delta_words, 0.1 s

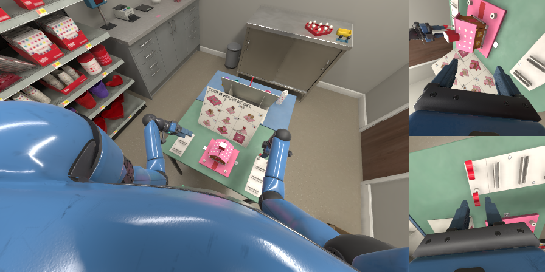R 378 804 322, 0 100 0, -47 0 -88, 36. L -108 720 411, 80 60 -3, -57 77 29, 80. Base. Camera 913, 0 87 49, 100 0 0

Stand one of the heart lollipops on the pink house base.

R left 1 down 9 away 1 L right 0 B500500500
